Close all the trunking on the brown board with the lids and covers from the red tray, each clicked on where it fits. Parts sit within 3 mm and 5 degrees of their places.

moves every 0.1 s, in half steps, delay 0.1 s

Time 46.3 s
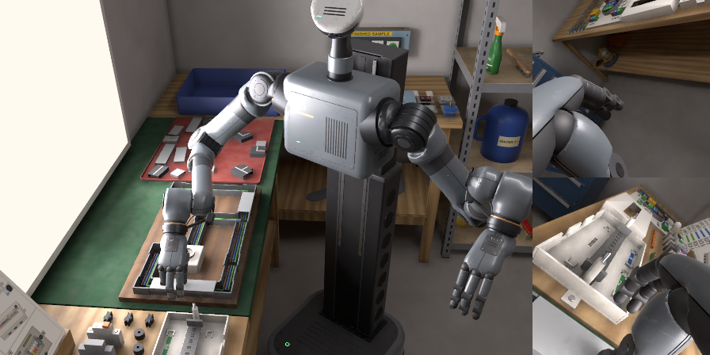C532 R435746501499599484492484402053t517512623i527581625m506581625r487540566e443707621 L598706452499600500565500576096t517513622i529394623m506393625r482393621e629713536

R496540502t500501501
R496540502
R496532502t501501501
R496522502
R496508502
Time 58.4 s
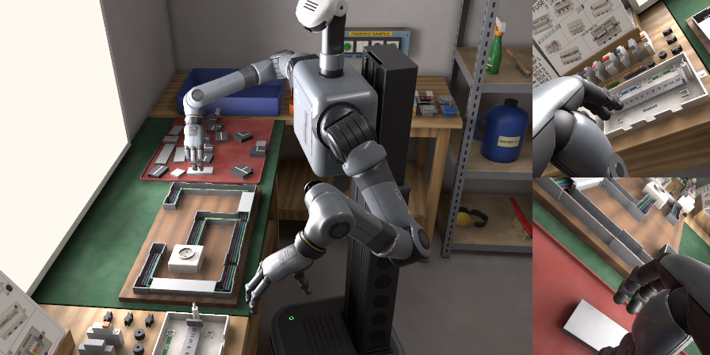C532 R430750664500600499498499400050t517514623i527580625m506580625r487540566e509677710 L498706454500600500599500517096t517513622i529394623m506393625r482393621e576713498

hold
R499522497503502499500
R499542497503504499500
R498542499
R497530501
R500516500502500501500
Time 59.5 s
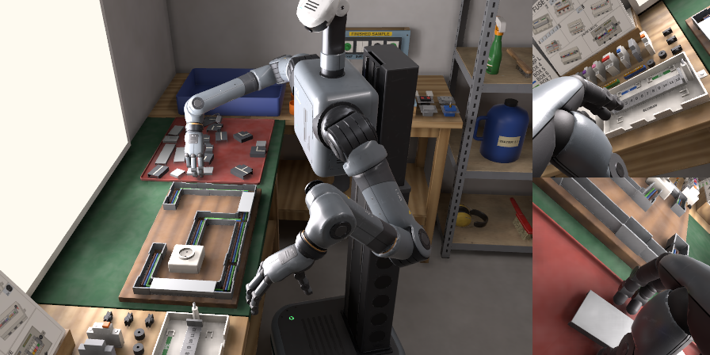C532 R430757664500600500496500400049t517513623i527579624m506579624r487540566e508681709 L498706454500600501599500517096t517513622i529394623m506393625r482393621e576713498

hold
Rt500505500m500496500
Rt500505500m500496500
Rm500496500
Rt500501500i500500501m500496500
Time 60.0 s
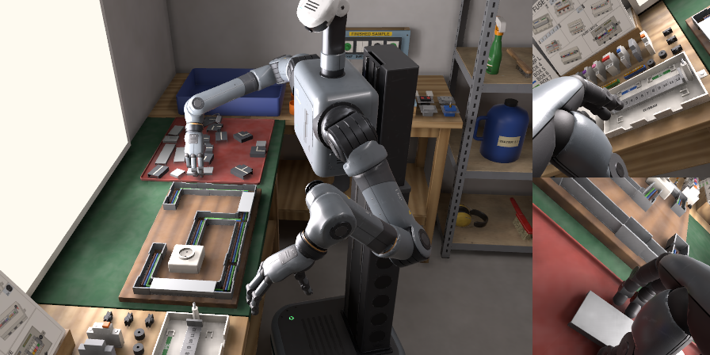C532 R430757664500600500496500400045t517515624i526579624m506573624r487540566e508681709 L498706454500600501599500517096t517513622i529394623m506393625r482393621e576713498

Rm500496500
Rm500501500
Rt501514498i500494499m500496498r500500499
Rt502526494i499488498m500490496r500500497
Rt503535490i499483496m500484494
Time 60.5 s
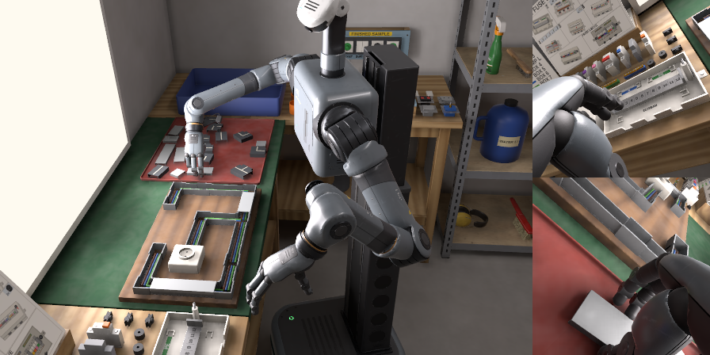C532 R430757664500600500496500400040t517517623i526578625m506571624r487540566e508681709 L498706454500600501599500517096t517513622i529394623m506393625r482393621e576713498

R501508503t502531491i499486497m500483494r500500497
R501486503500502500500t502531491i499486497m500480493r500500497e501480507
R501458498500504500500e505466512
R496432473500514500500i499487498r500500497
R493428438500526500500
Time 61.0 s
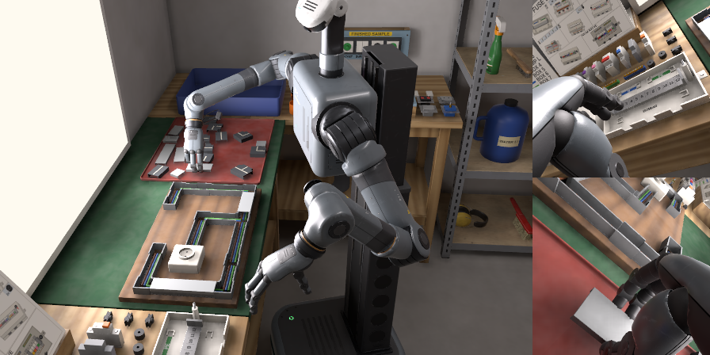C532 R430751663500600501493501400035t517520623i526572624m506570624r487540561e509677710 L497706454500600500599500517096t517513622i529394623m506393625r482393621e576713498

R487446406502534501500t503532490i499488498r500501497
R482468385502540501500
R478486375499544502500
R478498370497546501500r500501498
R481500369497548501500e459586457
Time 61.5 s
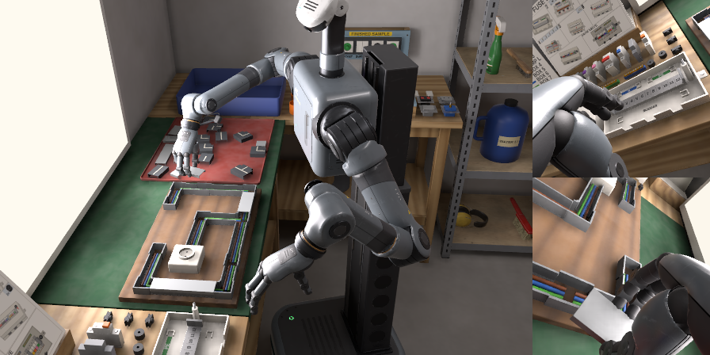C532 R426741635501600502459502409035t517520623i526572624m506571624r487541558e504674710 L498706454500600500599500517096t517513622i529394623m506393625r482393621e576713498

R482500368499550502500e457608438
R480500367499550502500e453614416
R478500366498550504500
R478500366501552503500
R480502367501552503500
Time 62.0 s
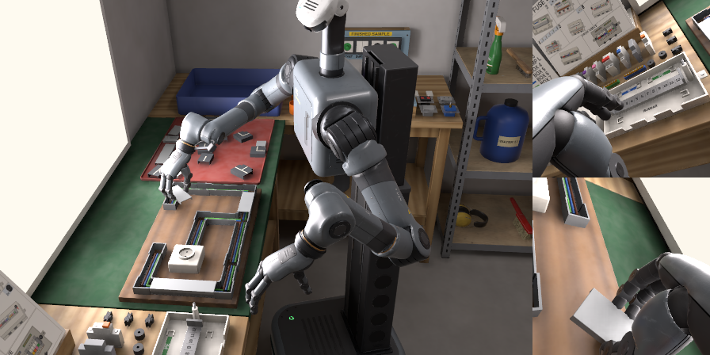C532 R420741600501600500422501437035t517520623i526572624m506571624r486542556e492700691 L498706454500600500599500517096t517513622i529394623m506393625r482393621e576713498

R482500368501550503500
R482500368500550500500
R482500368500548500500
R482502368502546501500
R485502367502544501500e451468358
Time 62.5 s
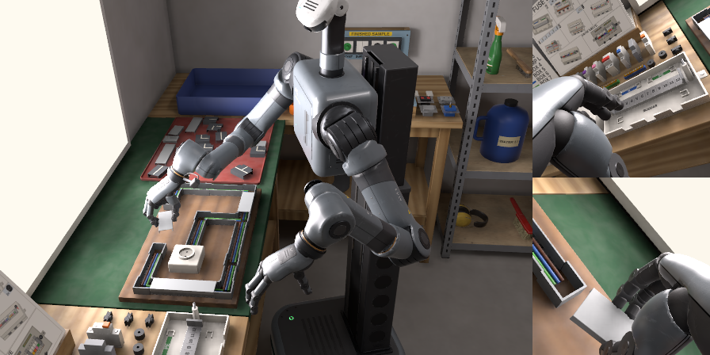C532 R414741565502600500402502479035t517520623i526572624m506571624r486542556e477714653 L498706454500600500599500517096t517513622i529394623m506393625r482393621e576713498

R486504372501540503500e443440374
R484506391501534503500e463440383
R485510410500526500500e492454393
R492518431500516500500e500462421
R495522453499508502500t502532490r500501500e497468449
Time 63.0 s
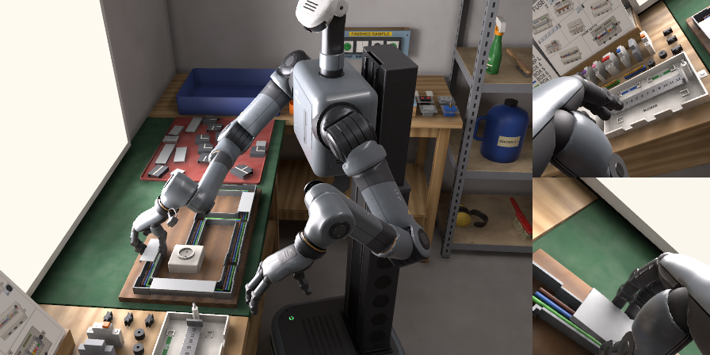C532 R410743535501600501401501510035t517520623i526572624m506571624r486542556e468702619 L498706454500600500599500517096t517513622i529394623m506393625r482393621e576713498

R497514479e497482479
hold
R499500502
hold
R500502500
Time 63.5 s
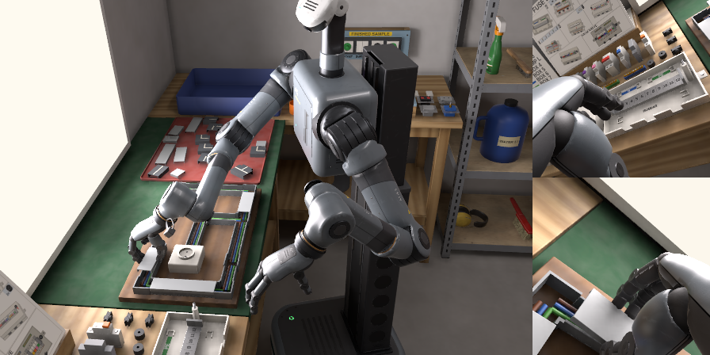C532 R409745531501600501401500513035t516520623i526572624m506571624r486543556e467697612 L498706454500600500599500517096t517513622i529394623m506393625r482393621e576713498

R501506498501492503500
R500508500502484505500
R500502500505488507500
R504498497507496508500
R504502497505498507500
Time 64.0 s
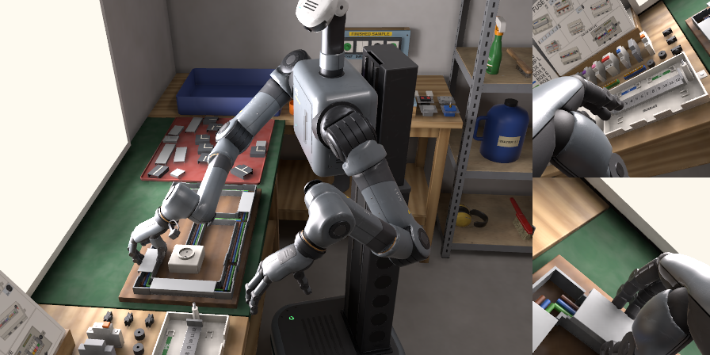C532 R409746531496600503400496505035t516520623i526572624m506571624r486543556e467698614 L498706454500600500599500517096t517513622i529394623m506393625r482393621e576713498

R501510498e491492500
R496510498e489488499
R493504496e494488495
R496504500495500497500e496498504
R499506502492500494500e496504512
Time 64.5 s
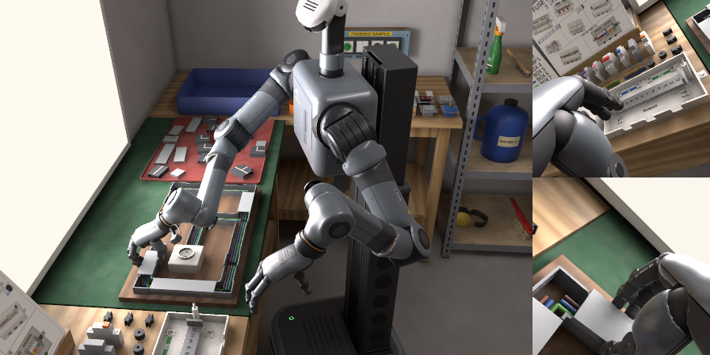C532 R408748530494600505400494504035t516520623i526572624m506571624r486543556e466696613 L498706454500600500599500517096t517513622i529394623m506393625r482393621e576713498

R498508504489500490500
R496506503490500488500
hold
R499502502497500496500
hold
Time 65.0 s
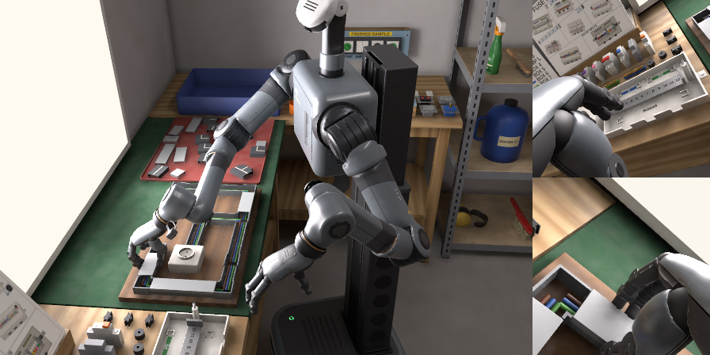C532 R408749530501600498400502505035t516520623i526572624m506571624r486543556e465697615 L498706454500600500599500517096t517513622i529394623m506393625r482393621e576713498

R500500500500500500500
R500504500
R500516500
R500528500
R500532500
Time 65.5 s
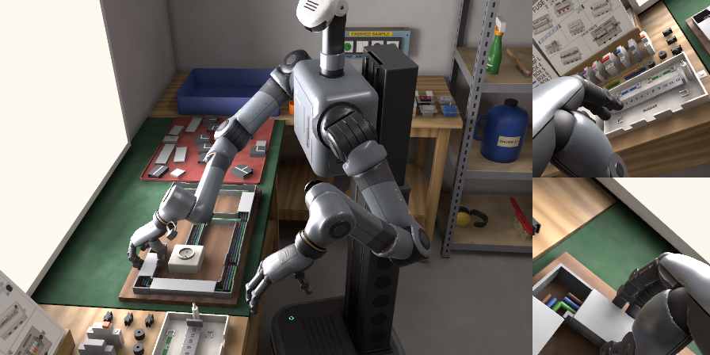C532 R408750530501600497400501505035t516520623i526572624m506570624r486543556e466697615 L498706454500600500599500517096t517513622i529394623m506393625r482393621e576713498

R499534502
Rt504533490i499488497m500484495
hold
R500518500
R500508500
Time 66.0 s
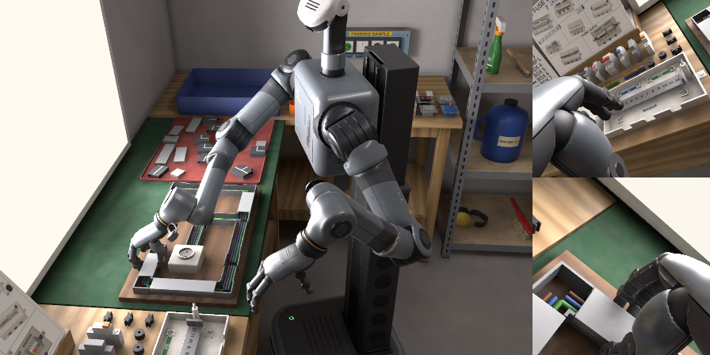C532 R408752530500600497400501505035t516519623i526571624m506570623r486543556e466698615 L498706454500600500599500517096t517513622i529394623m506393625r482393621e576713498

R500498500
R500490500
R500488500
hold
hold
R500494500t503526494i499491498m500487496
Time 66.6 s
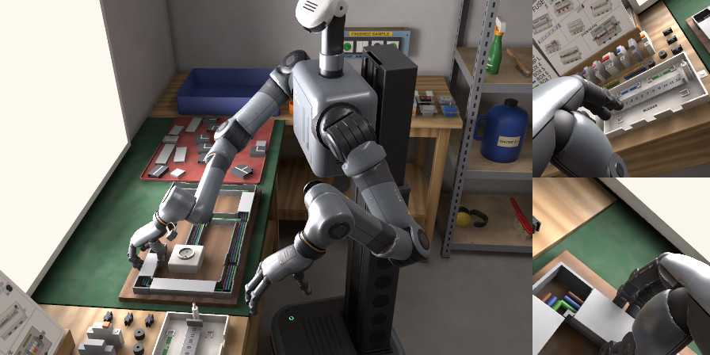C532 R408751530502600498400502505035t516519623i526572624m506570624r486543556e466698615 L497706454500600501599500517096t517513622i529394623m506393625r482393621e576713498

R500496500t501509499i500497500m500495499
Rt500499500i500501500m500501500
Rt500499500i500501500m500501500
R500494500t500499500i500502500m500502500
R502490501t500499500i500502500m500502500
R502472505t500495499i501506500m500506499r500499502
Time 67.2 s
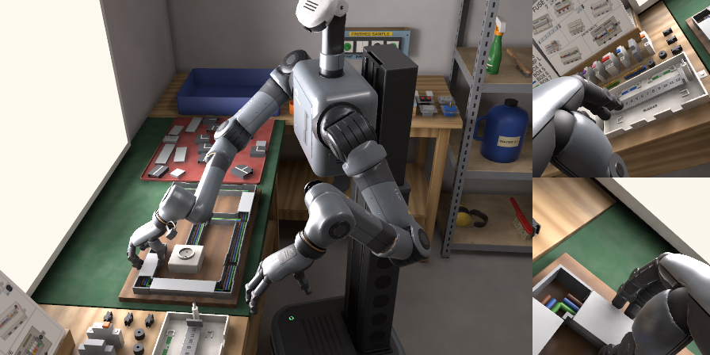C532 R408750530502600497400502505040t516516624i526574624m506573625r486543556e466697615 L498706454500600500599500517096t517513622i529394623m506393625r482393621e576713498

R501456516t501496500m500506500r500499505e484490519
R501460552t501498500i500503500r500499505e482504554
R501474590500502500500r500499505e487520588
R500490619t500501500m500501500r500499505e496528610
R501496631503502499500t500501500r500499504e505524619
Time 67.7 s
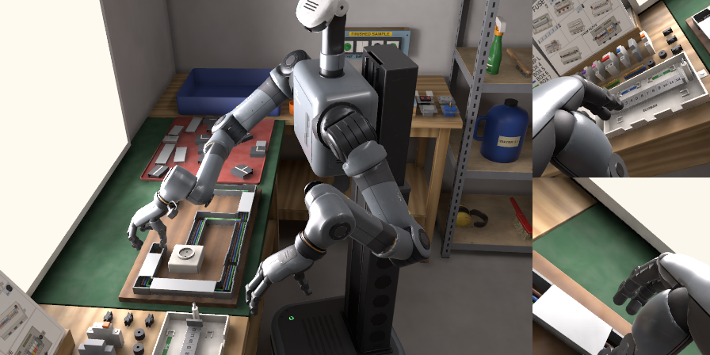C532 R409741543501600497400501505049t517513624i526579624m506579625r487541562e463699627 L498706454500600501599500517096t517513622i529394623m506393625r482393621e576713498

R504500634503502499500i500501500r500499503e515520620
R504502634503504499500e524512620
R502502633e532504619
R501502635500502500500r500500501e538496616
R503502636500502500500e545488615
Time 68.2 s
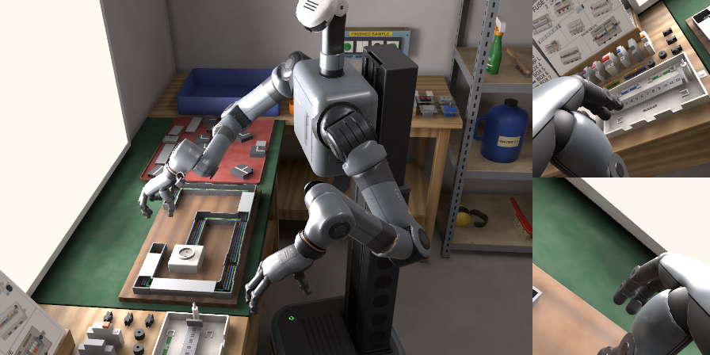C532 R410740579501600498400501507049t517514623i527579624m506579625r487540566e468703659 L498706454500600501599500517096t517513622i529394623m506393625r482393621e576713498

R504502634503504499500e550478609
R504500634e556470602
R502500633502502501500e562460599
R503502631502502501500e566450592
R503500631502504501500e566440583
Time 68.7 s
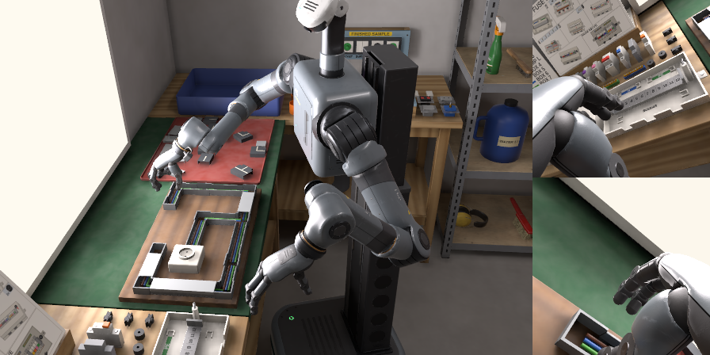C532 R411741616500600498400500510049t517514623i527579624m506579625r487540567e483696689 L498706454500600501599500517096t517513622i529394623m506393625r482393621e576713498

R502500633e567430576
R503500632e565420567
R503500631500502500500
R503498627
R501498613502502501500
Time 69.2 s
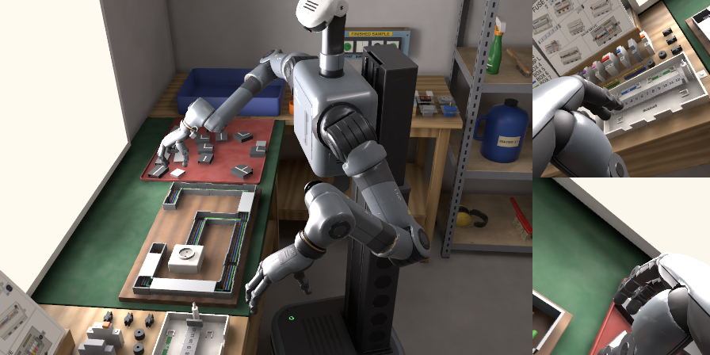C532 R412741652500600498401500512049t517514623i527579624m506579625r487540567e501676709 L498706454500600501599500517096t517513622i529394623m506393625r482393621e576713498

R500500597
R500500574e518438509
R500500554
R501500530
hold
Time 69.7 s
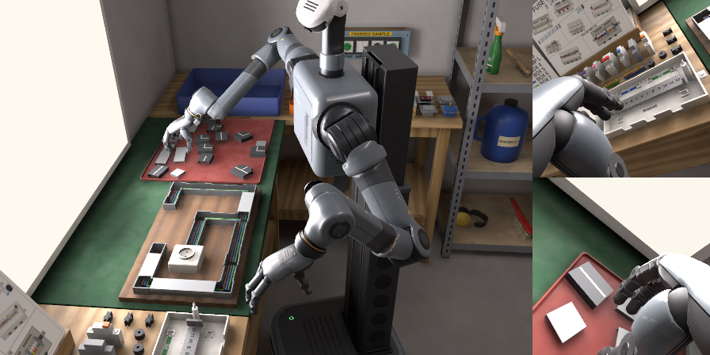C532 R412740673500600499401500513049t517514623i527579624m506579625r487540567e509658713 L498706454500600501599500517096t517513622i529394623m506393625r482393621e576713498

hold
hold
Re504512502
R500500500e513540502
R501500503500502500500e524562501
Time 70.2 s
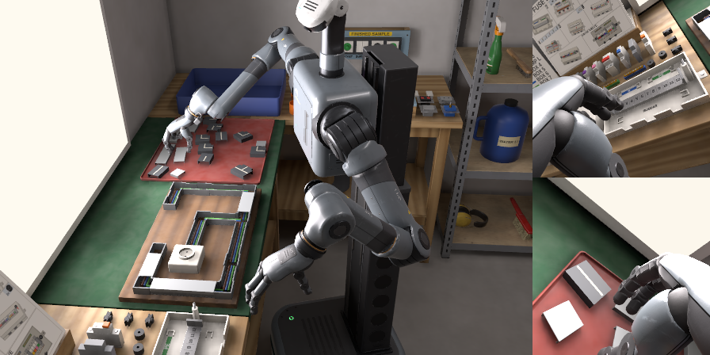C532 R412740673500600499401500513049t517514623i527579624m506579625r487540567e509657713 L498706454500600500599500517096t517513622i529394623m506393625r482393621e576713498

Re530574498
Re527578491
Re525580486
R500502500e524582479
Re521582472
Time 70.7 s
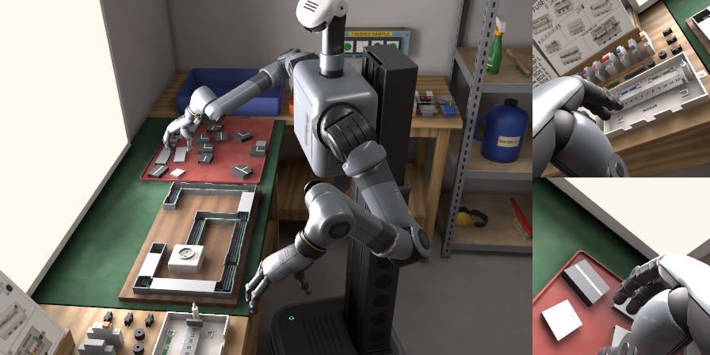C532 R412740673500600499401500513049t517514623i527579624m506579625r487540567e517677712 L498706454500600500599500517096t517513622i529394623m506393625r482393621e576713498

R502500501e519580467
Re516580459
R500500500e511568461
R500502500501500498500e503536477
hold
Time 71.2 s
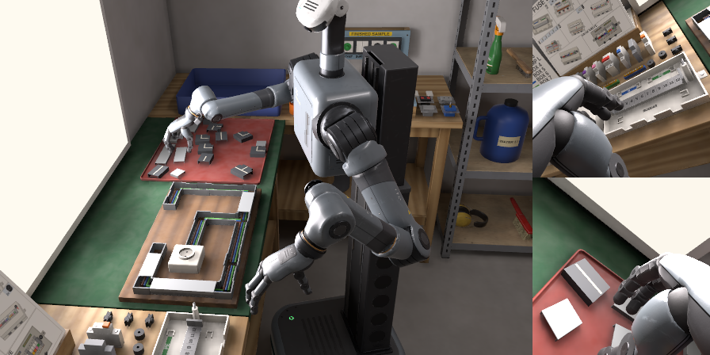C532 R412740674499600499401500513049t517514623i527579624m506579625r487540567e522698702 L498706454500600500599500517096t517513622i529394623m506393625r482393621e576713498

hold
hold
hold
R501498525
R501498552
R501500577500502500500
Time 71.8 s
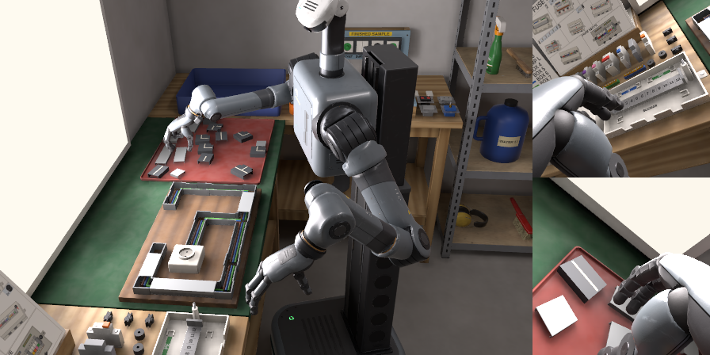C532 R412740677500600500401500513049t517514623i527579624m506579625r487540567e522698702 L498706454500600501599500517096t517513622i529394623m506393625r482393621e576713498

R503502596
R501500613500502500500
R503500623
R503500627502502501500
R503500627502504501500
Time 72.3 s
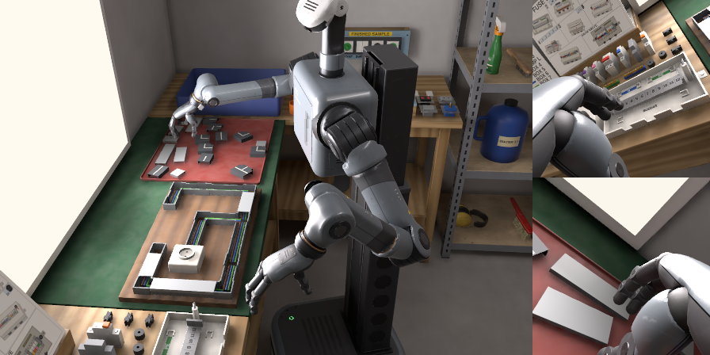C532 R413741706500600499401500514049t517514623i527579624m506579625r487540567e527692706 L498706454500600501599500517096t517513622i529394623m506393625r482393621e576713498

R503500627
R503500627502502501500
R502502624
R502508620502502501500
R501518604
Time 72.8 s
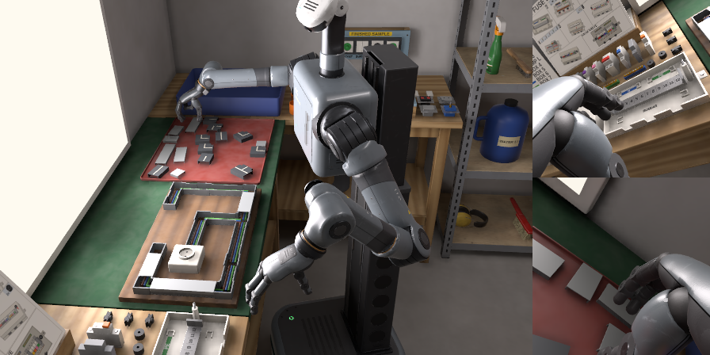C532 R414741737500600500401500516049t517514623i527579624m506579625r487540567e523687708 L498706454500600501599500517096t517513622i529394623m506393625r482393621e576713498

R501530581502502501500
R501540555
R502540532
R501524512
R501508503
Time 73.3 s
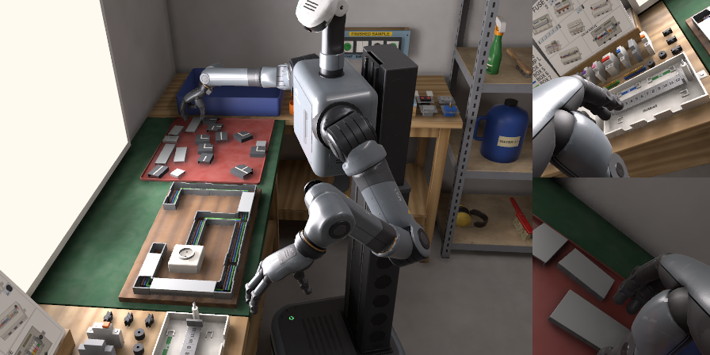C532 R414750757499600500402499518049t517514623i527579624m506579625r487540567e513688707 L498706454500600500599500517096t517513622i529394623m506393625r482393621e576713498

hold
hold
R496506500499500497500
R490516502
R491522500
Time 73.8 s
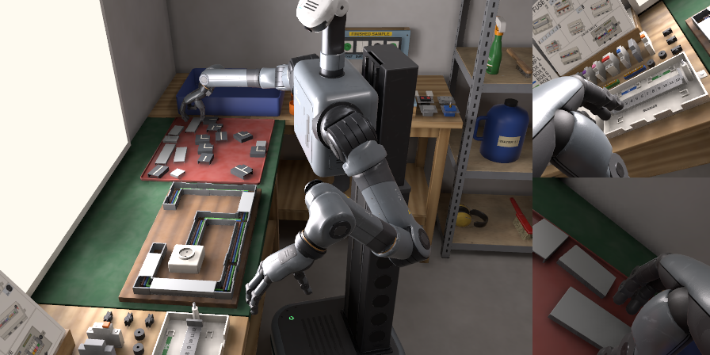C532 R414751757500600500402500518049t517514623i527579624m506579625r487540567e512688707 L498706454500600500599500517096t517513622i529394623m506393625r482393621e576713498

R498528499
R500528500
R500524500
R500514500
Rt500501500
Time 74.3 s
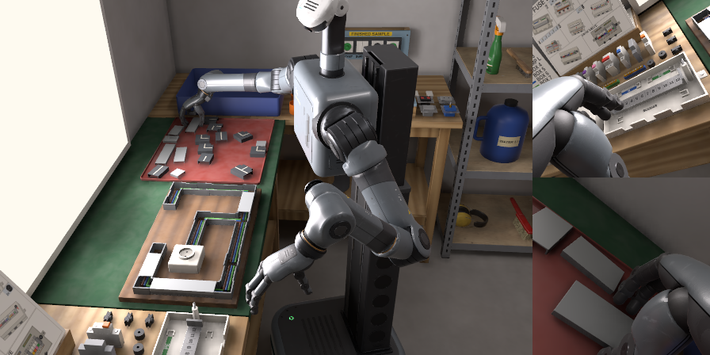C532 R413757757500600500402500518049t517513623i527579624m506579625r487540567e508690705 L498706454500600500599500517096t517513622i529394623m506393625r482393621e576713498

hold
R502512501498500499500
hold
hold
Rt500503500i500497500m500498500
Rt500505500i500495500m500495500
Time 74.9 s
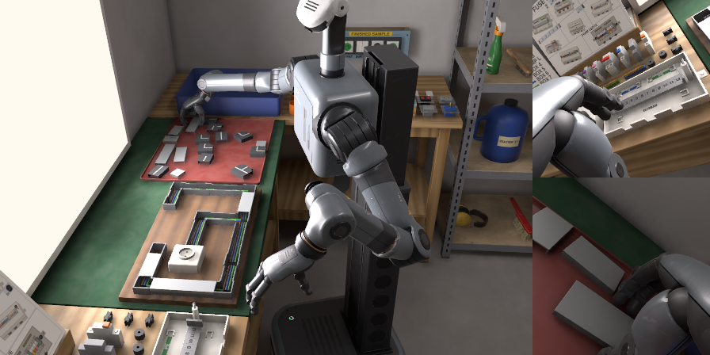C532 R413757757500600500402500518049t516514623i527579624m506579624r487540567e507690705 L498706453500600501599500517096t517513622i529394623m506393625r482393621e576713498

hold
Ri500496500m500495500
Rt500505500i500496500m500496500
R500510500i500496500m500496500
Rt501500500i500496500m500496500
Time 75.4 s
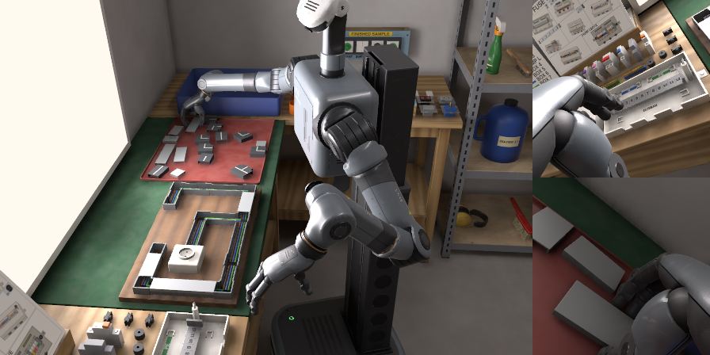C532 R413757757500600500402500518042t516515623i526574624m506573624r487540567e507690705 L498706453500600501599500517096t517513622i529394623m506393625r482393621e576713498

Rt501500500i500496500m500496500
Ri500496500m500499500
Ri500496500m500501500
Ri500496500
Ri500496500
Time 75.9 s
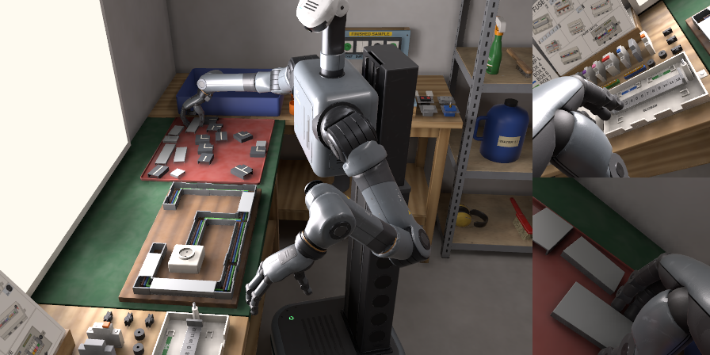C532 R413757757500600500402500518040t516513624i526570625m506571624r487540567e507690705 L498706454500600501599500517096t517513622i529394623m506393625r482393621e576713498

Rt501509499i500497499m500497499
Rt502522497i499492498m500490498r500500497
Rt503534492i499486496m500485495
Rt504536491i499485496m500486495r500500497
R499506502t504536490i499483495m500485494r500500497
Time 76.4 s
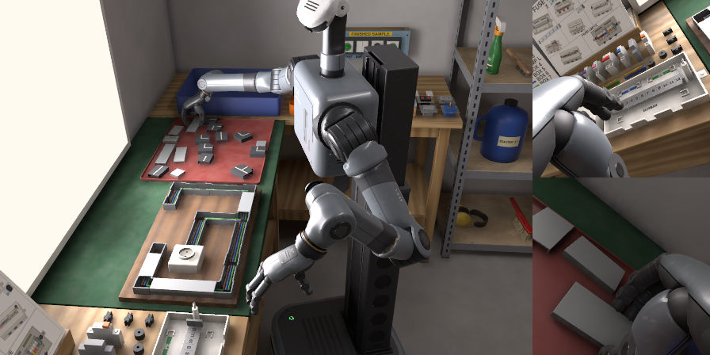C532 R413757757500600500402500518035t516516623i525568624m506568624r487540564e507690705 L498706453500600501599500517096t517513622i529394623m506393625r482393621e576713498

R499486502m500484494r500500497
R499458497r500500497
R495434475i499482495r500500497e537472521
R492428444
R488442413500498500500r500501497
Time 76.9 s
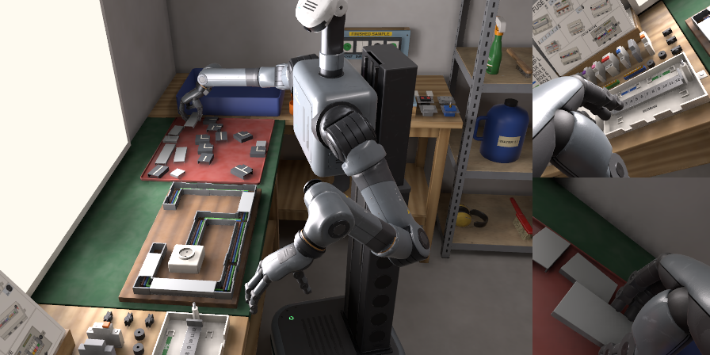C532 R412747754500600500402500518035t516517624i525568625m506568624r487540560e512687707 L498706454500600500599500517096t517513622i529394623m506393625r482393621e576713498

R484464391
R485486380
R486496376r500501499
R490500374
R493500373
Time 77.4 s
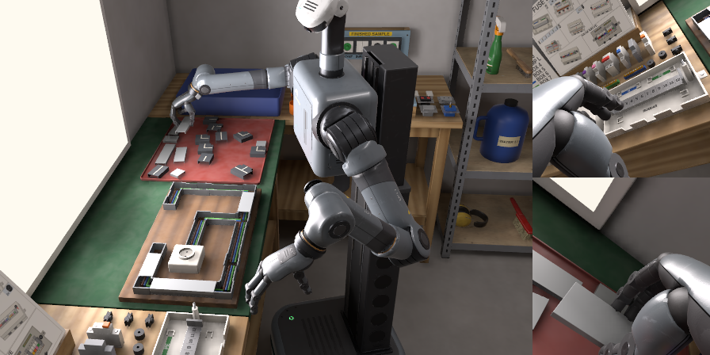C532 R408740723500600500401500517035t516517624i525568625m506568624r487542557e521687708 L498706454500600500599500517096t517513622i529394623m506393625r482393621e576713498

R495500374500498500500
R496502375
R500502377
R504502377
R506500373
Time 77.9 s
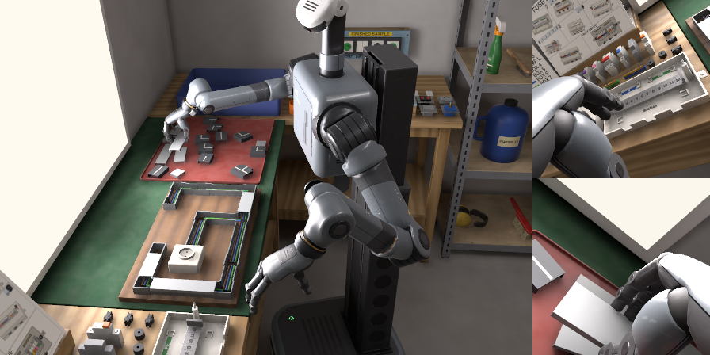C532 R408741689500600500401500516035t516517624i525568625m506568624r487542557e520694705 L498706454500600500599500517096t517513622i529394623m506393625r482393621e576713498

R510500375498498499500
R511500376t504537489i498480494m500482494r500501499
R513500377e465528471
R516500376m500480492e463528468
R520500376500498500500
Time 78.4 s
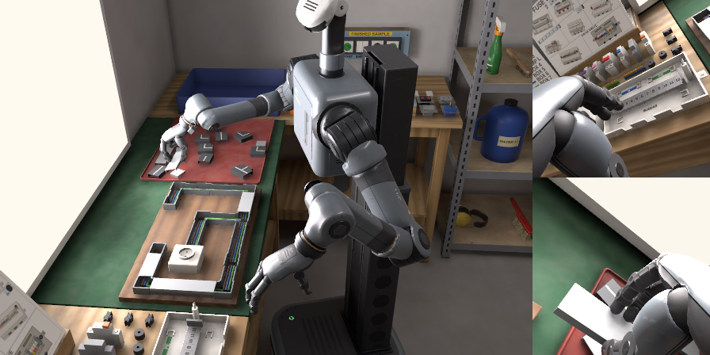C532 R410741654501600500401501515029t516522623i525567625m506569626r486543556e513703698 L498706454500600500599500517096t517513622i529394623m506393625r482393621e576713498

R522500377
R524502378498498499500
R527502377
R530500379
R532500379e456528433
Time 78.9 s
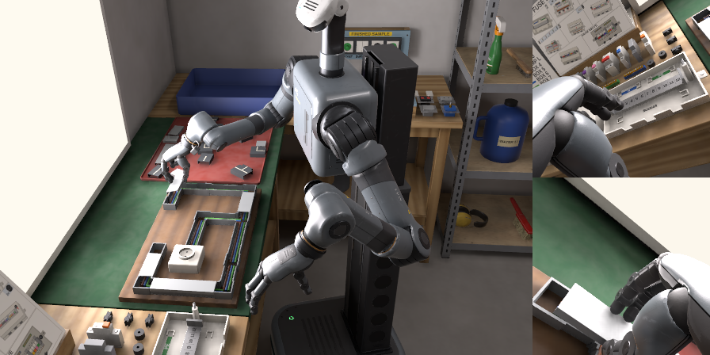C532 R417741621501600500401501514029t516522623i525566625m506569626r486543556e502712684 L498706454500600500599500517096t517513622i529394623m506393625r482393621e576713498

R535500379e456524428
R537500379498498499500
R538500380
R541502384
R541502388e475510416
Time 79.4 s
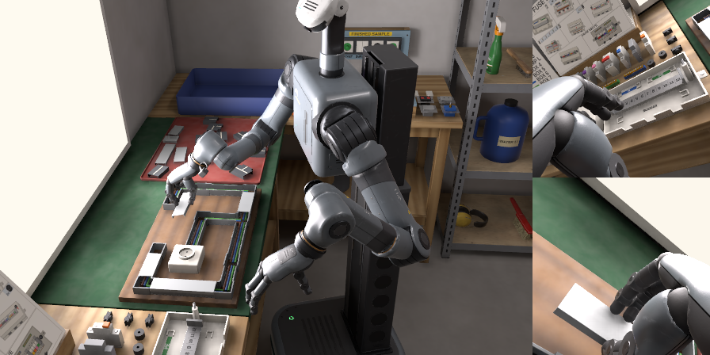C532 R426741588501600499401501514029t516522623i525566625m506569626r486543556e491719664 L498706454500600500599500517096t517513622i529394623m506393625r482393621e576713498

R538502403500498500500e479504427
R531506421
R525510441t506532490m500480490
R519510458
R512508477
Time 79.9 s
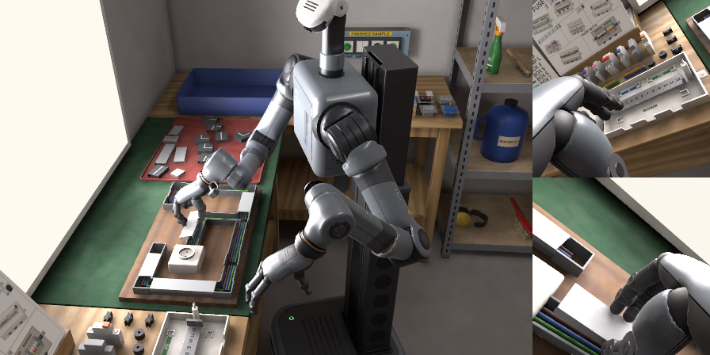C532 R434742567501600500401501513029t516522623i525566625m506569626r486543556e487721645 L498706454500600500599500517096t517513622i529394623m506393625r482393621e576713498

hold
hold
hold
hold
R504498500501498512500
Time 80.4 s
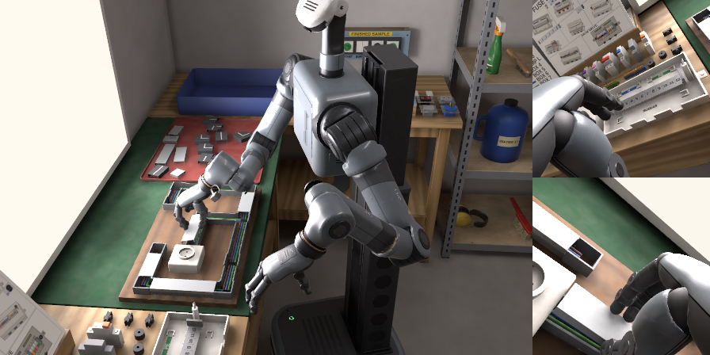C532 R436743564501600499401501513029t517521623i525566625m506569626r486543556e488721643 L498706454500600500599500517096t517513622i529394623m506393625r482393621e576713498

R510498498503496524500
R513498497503496529500
R512500499503496529500
hold
R502500501502500505500
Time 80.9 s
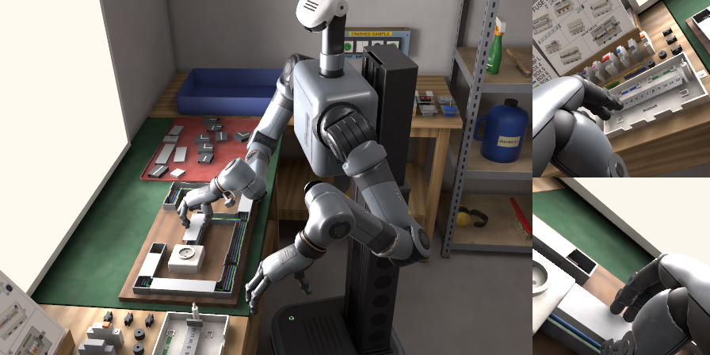C532 R438743564480598502403480509029t517521623i525566625m506569626r486543556e488721646 L498706454500600500599500517096t517513622i529394623m506393625r482393621e576713498

hold
hold
R502502505500498504500
R503506508499498511500e497496519
R506510505499500511500
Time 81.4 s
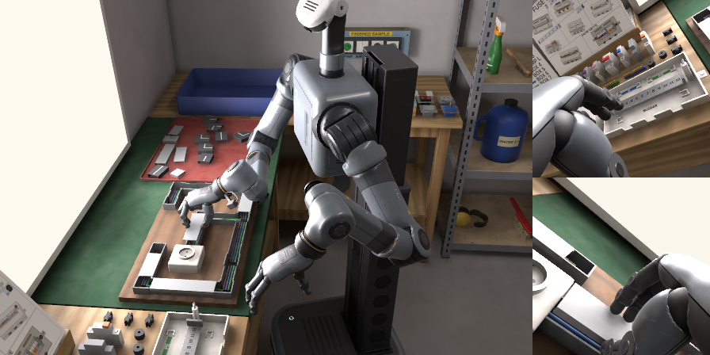C532 R438743564476597502403476509029t517521623i525566625m506569626r486543556e488721647 L498706454500600501599500517096t517513622i529394623m506393625r482393621e576713498

R506512501499500511500
R503512495
R499510493501500503500
R500508496
R500510500
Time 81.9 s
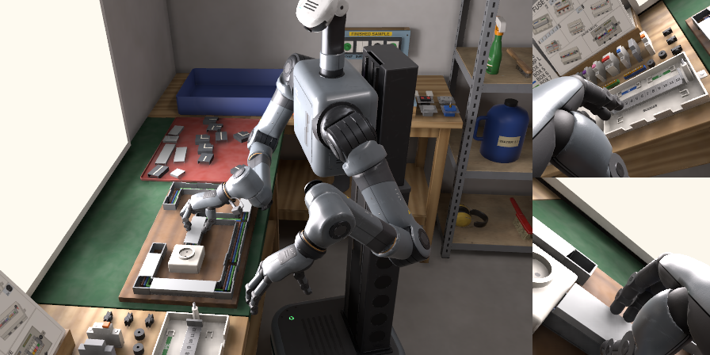C532 R438745564470595502405470509029t517521623i525566625m506569626r486543556e488721649 L498706454500600500599500517096t517513622i529394623m506393625r482393621e576713498

R497508501
R495506502499500497500
R495504502498500490500
R496506500499500484500
R497504501499500488500
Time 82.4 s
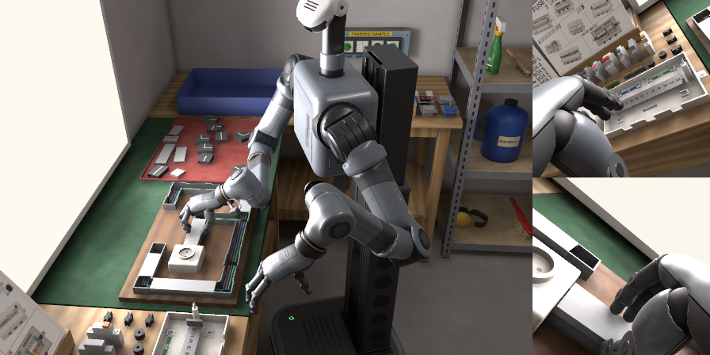C532 R438748564475597502404475509029t517521623i525566625m506568625r486543556e489721649 L498706454500600500599500517096t517513622i529394623m506393625r482393621e576713498

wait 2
R500498500
hold
Rt502517497i499491498m500489496
Rt501500500i500501500m500499500
Rt500499500m500501500
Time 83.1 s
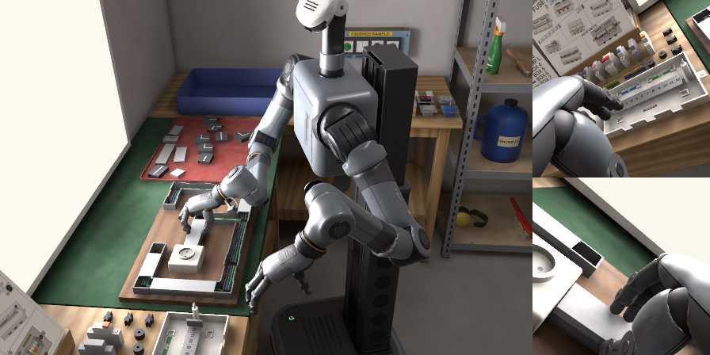C532 R437748564478598501403478509030t517521623i525566625m506569626r486543556e489722648 L498706454500600500599500517096t517513622i529394623m506393625r482393621e576713498

Rt500499500i500502500m500502500
Rt500498500i500503500m500503500
Rt500498500i500503500m500504500
Rt500493500i501510500m500508500r500498504
Rt500492500i501512500m500510499r500497506
